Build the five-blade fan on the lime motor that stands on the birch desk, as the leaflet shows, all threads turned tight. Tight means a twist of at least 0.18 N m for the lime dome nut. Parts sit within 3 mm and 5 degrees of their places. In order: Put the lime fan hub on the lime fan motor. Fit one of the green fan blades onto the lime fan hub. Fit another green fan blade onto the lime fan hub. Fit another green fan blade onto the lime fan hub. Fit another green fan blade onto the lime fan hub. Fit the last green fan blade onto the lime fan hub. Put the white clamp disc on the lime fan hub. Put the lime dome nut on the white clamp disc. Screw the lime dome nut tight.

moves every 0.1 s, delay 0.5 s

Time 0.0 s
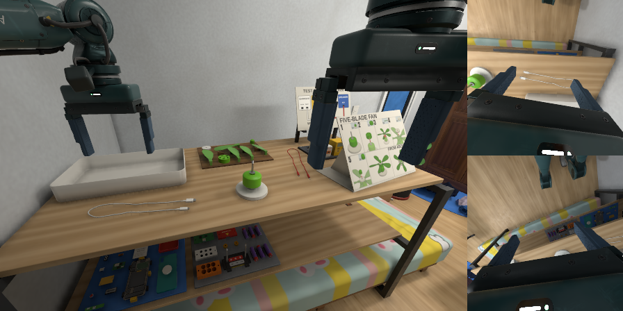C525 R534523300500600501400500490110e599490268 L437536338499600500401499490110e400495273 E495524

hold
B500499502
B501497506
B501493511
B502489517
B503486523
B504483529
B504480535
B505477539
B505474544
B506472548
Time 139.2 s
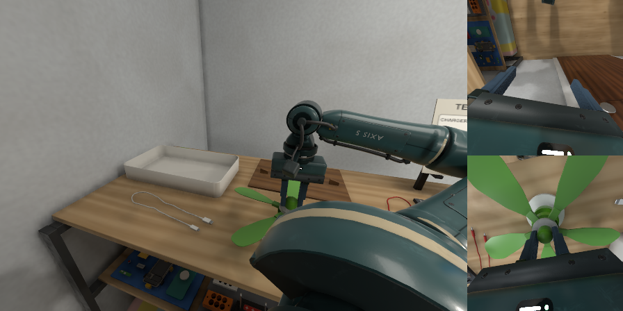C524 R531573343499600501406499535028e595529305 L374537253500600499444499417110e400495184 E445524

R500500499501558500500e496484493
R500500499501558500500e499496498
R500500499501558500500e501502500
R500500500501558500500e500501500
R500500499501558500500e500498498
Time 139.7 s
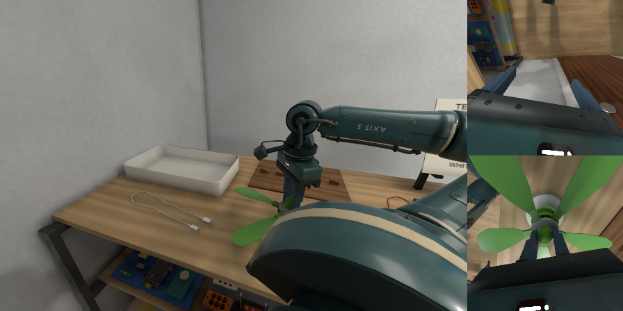C524 R531573343499600500488500599028e594520301 L374537253500600499444499417110e400495184 E445524

R500500499501557500500e500499499
R500500499500558500500e501502501
R500500499500558500500e500500500
R500500499500558501500e500500499
R499500499500558501500e500498499
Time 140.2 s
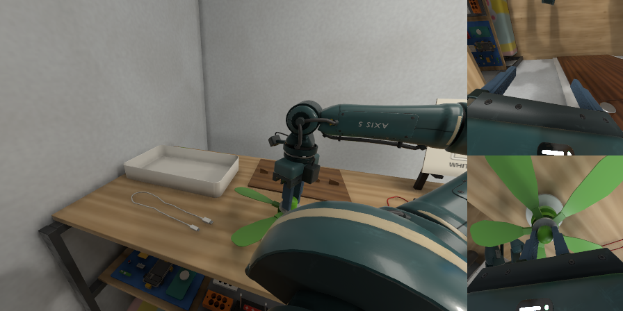C524 R531573343499600500582501557028e593517300 L374537253500600499444499417110e400495184 E445524

R499500499501558501500e500503501
R499500499501558501500e500499498
R499500499501558501500
R499500499501551501500
R499500499501539501500e495487494
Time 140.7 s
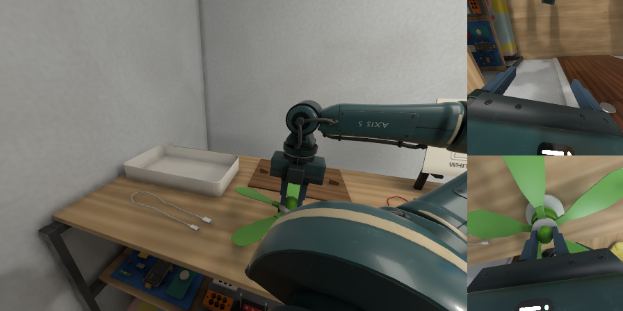C524 R531573343499600501588501453028e593516300 L374537253500600499444499417110e400495184 E445524

R499500500500525500500
R499500500500511500500
hold
hold
R499500499501500500510
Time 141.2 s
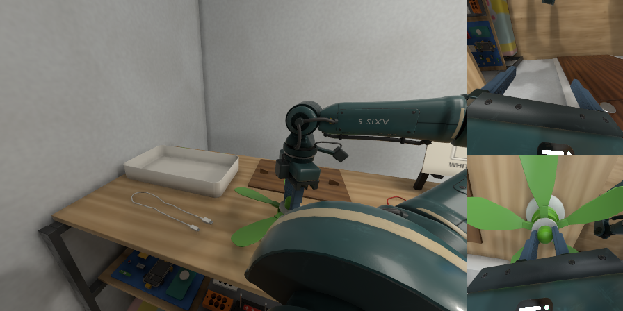C524 R531574343499600501504501400028e592512298 L374537253500600499444499417110e400495184 E445524

R499500499501500500509
R500500500
hold
R500500501500497500500
R500500500500487500500
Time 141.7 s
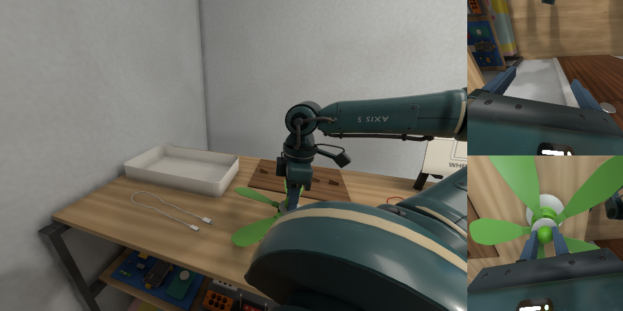C524 R531574343499600500480500402028e591510297 L374537253500600499444499417110e400495184 E445524

R500500500500475500500
R500500500499461500500e506517506
R500500500499449500500
R500500500500445500500
R500500500500444499500e505520509
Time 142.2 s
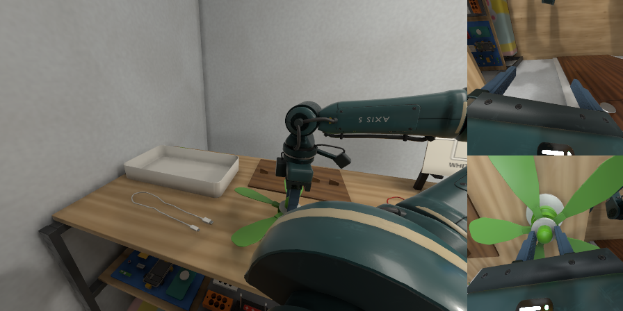C524 R531574343499600501482501402037e591510297 L374537253500600499444499417110e400495184 E445524

R500500500500443499500
R500501500500443499500
R500501500500443500500
R500500500500443500500e501517507
R500500500500443499500
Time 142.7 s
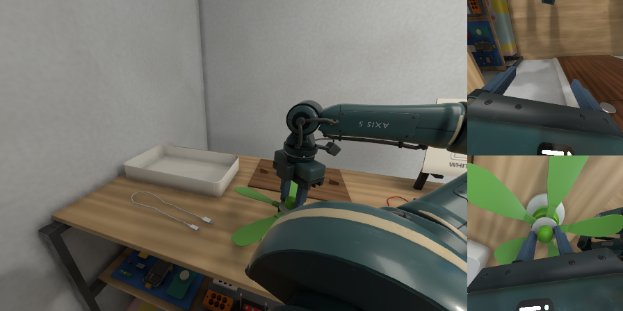C524 R531573343499600501555501416037e594518300 L374537253500600499444499417110e400495184 E445524

R500500500500443499500
R500500500500443499500e501515506
R500500500499443500500
R500500500499444500500e500502501
R500500500500444499500
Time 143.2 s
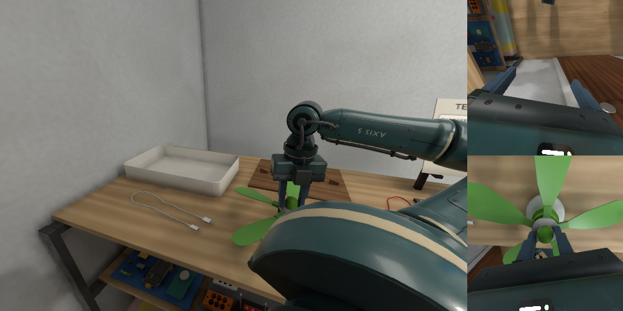C524 R531573343499600501600501497037e595527304 L374537253500600500444499417110e400495184 E445524

R500500499500443499500e500497499
R500500500500443500500
R500500500500443500500e500502500
R500500500500443500500e500496498
R500500500499443499500
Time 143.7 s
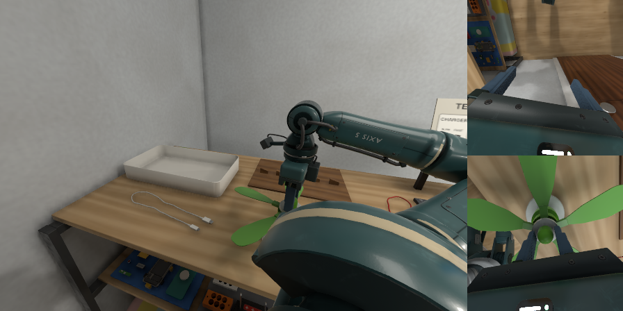C524 R530573343499600501541500591037e596533306 L374536253500600499444499417110e400495184 E445524

R500500500500445499500e500501501
R500500501500455500500e500497498
R500500500500468500500
R500500500500483500500
R500500500500494500500
